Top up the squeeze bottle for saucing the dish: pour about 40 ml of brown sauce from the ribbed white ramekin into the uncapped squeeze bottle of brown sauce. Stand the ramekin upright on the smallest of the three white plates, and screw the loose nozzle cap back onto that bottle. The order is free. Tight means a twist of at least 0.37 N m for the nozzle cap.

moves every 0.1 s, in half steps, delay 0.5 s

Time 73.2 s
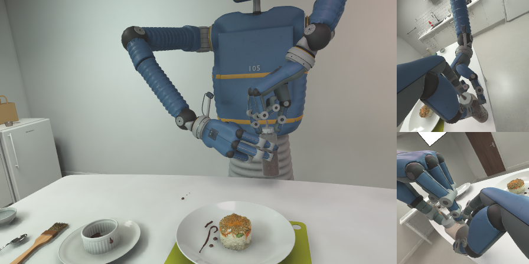C514 R554577479590543508509499400050t527534699i541610699m510610698r482569590e437475558 L555559479500600500600500500021t532458698i528394700m511428602r482431590e641405511

hold
hold
hold
hold
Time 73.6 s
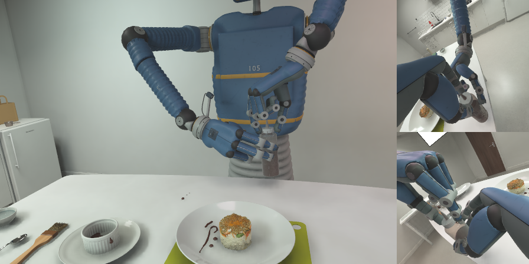C514 R554577478590543508509499400050t526534699i541610700m510610698r482569590e437475558 L555559479500600499600500500021t532458698i528394700m511428602r482431590e641405511

L499498504500516500500t497475493i505528492
L499498504500528500500t497471492i505531490
L499498504500538500500i506532490
L501500506502540498500i505532490
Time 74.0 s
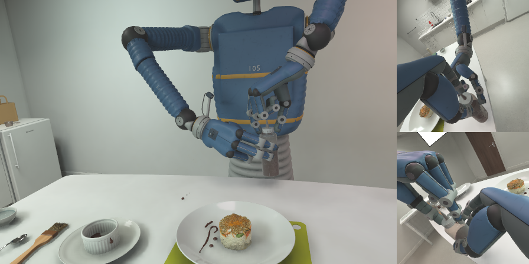C514 R554577478590543508509499400050t526534699i541610700m510610698r482569590e437475558 L555559479500600499600500500021t532458698i528394700m511428602r482431590e641405511

L501500506502540498500
Rt502534491m501491498 L501500506500538498500
L501498506500528500500
hold
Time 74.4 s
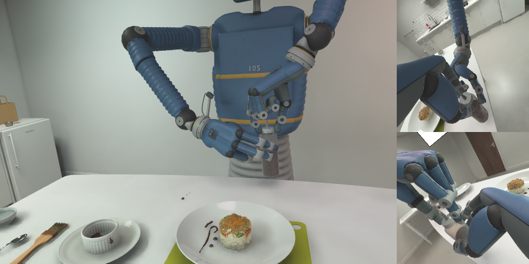C514 R554577478590543508509499400050t526534699i541609700m510610698r482569590e437475558 L555559479500600499600500493021t534458698i528395700m511428602r482431590e639405511

Lt493471492
hold
hold
L499500504500516500500
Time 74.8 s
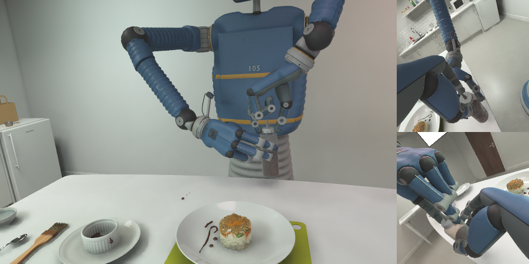C514 R553577478590543507509499400050t526534699i541609700m510610698r482569590e436475558 L555559479500600500596500472020t536457698i528395700m511428602r482431590e633407511

L499500504500530500500
L499500506500540498500
L499498506500540498500
L501498506500528498500
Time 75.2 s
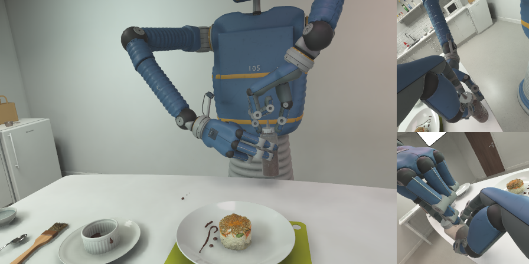C514 R554577479590543507509499400050t526534699i541609700m511610698r482569590e436475558 L555559479500600500594500467020t537457698i528395700m511428602r482431590e632407510

L501498506
Rt501533491m500492499 Lt487471492
hold
hold
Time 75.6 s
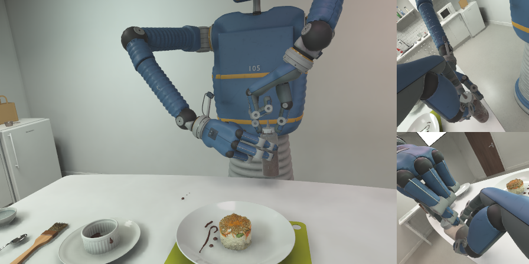C514 R553577479590543507508499400050t526534699i541609700m511610698r482569590e436475558 L555559479499600499590500456020t540457698i528395700m511428602r482431590e630409509

Rt503534491i499489497
hold
hold
hold
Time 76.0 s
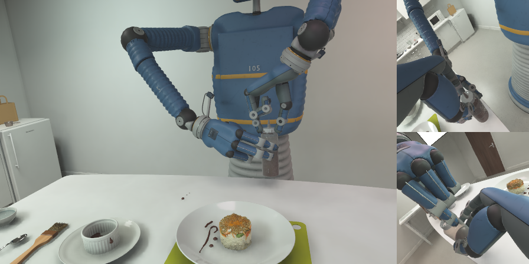C514 R554577479590543507509499400050t526534699i541609700m511610698r482569590e436475558 L555559479500600499584499446019t538456698i528396700m511428601r482431590e627410509

hold
Lt494483496i503519495
Lt499497499i500503499
Lt500501500i500499500
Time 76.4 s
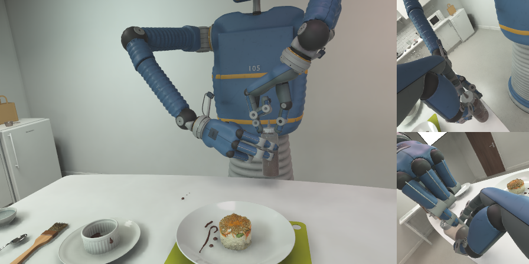C514 R554577479590543508509499400050t526534698i542609699m511610698r482569590e437475558 L555559479500600499584499446018t537456698i528396700m511428601r482431590e627410509

L501498506502504500500t500502500i500498500
Lt500503500i500498500
Lt498505500i499495500m500501503r500501502
Rt506530492i498485496m499487496 Lt493510500i499490499m500499506r500502508
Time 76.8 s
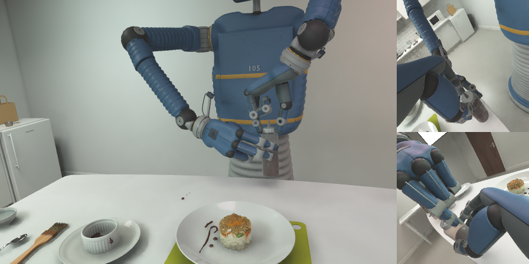C514 R554577479590543508509499400050t526534698i542609699m511610698r482569590e437475558 L555559479500600499584499446018t537456698i528396700m511428601r482431590e627410509

Lt492507500i499490499m500500509r500504510
Lt493503500i500496500m500500510r500503510
Lt496500500m499501508r500501508
L500498502498484500500t497499500i500502500m500502506r500500506
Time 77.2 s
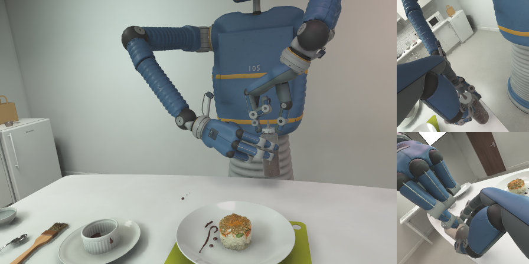C514 R554577478590543508510499400050t524537698i542611700m512613700r482569590e437474557 L555559479500600500583500445024t537459698i528391701m511428602r482431590e627411509

L500496502498448502500t498500500m500501506e526486504
L500496502500414502500m500500503
L504494503500400502500m500500503r500500501
L504494503500400502500
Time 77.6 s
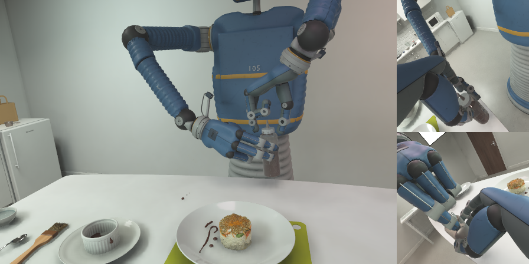C514 R553577478590543509510499401049t526537697i542612700m511613700r482569590e438474557 L555559479500600500583500445037t530467698i527381700m511428611r482436600e627411509

L503494505500410502500i500501500
L505496507500420502500
L505496507500430502500e628580456
L505496505500434502500e593578461
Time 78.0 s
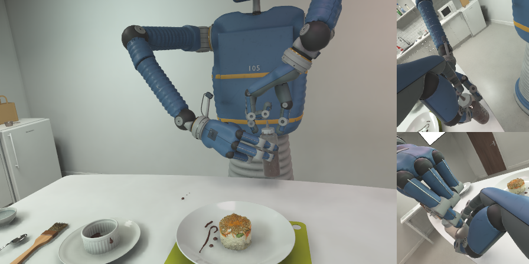C514 R553577478590543509510499401049t526537697i542612700m511613700r482569590e438474557 L555559479500600500594500467035t527467698i527383700m511430618r482436606e631407510

L502494502499452504500
hold
hold
hold
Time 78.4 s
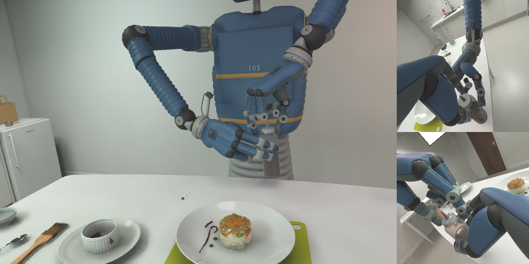C514 R553577478590543509510499401049t526537697i542612700m511613700r482569590e438474557 L555559479501600500597499524034t527467698i527383700m511430620r482436607e651408509

hold
hold
hold
hold
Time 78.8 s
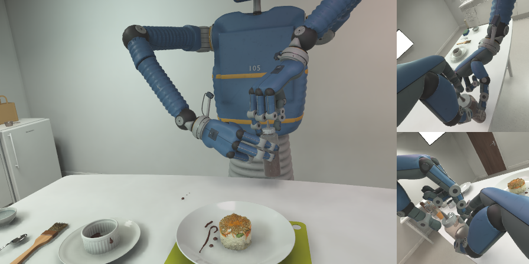C514 R554577478590543509510499401049t526537697i542612700m511613700r482569590e438474557 L556559479500600500585500553034t527467698i527383700m511430620r482436607e666418504

hold
hold
hold
hold
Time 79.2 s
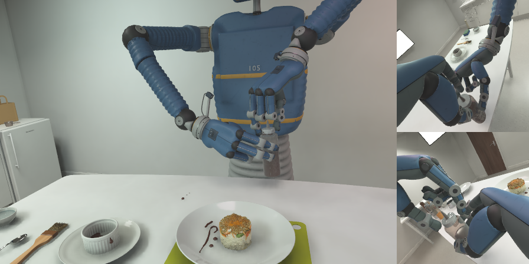C514 R553577478590543509510499401049t526537697i542612700m511613700r482569590e438474557 L555559479500600500584500554034t527467698i527383700m511430620r482436607e666419504

hold
hold
hold
hold
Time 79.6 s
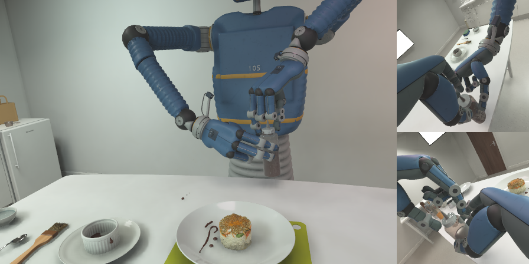C514 R553577478590543509510499401049t526537697i542612700m511613700r482569590e438474557 L555559479500600500585500553034t527467698i527383700m511430620r482436607e666419504

hold
Rt505529493
hold
hold
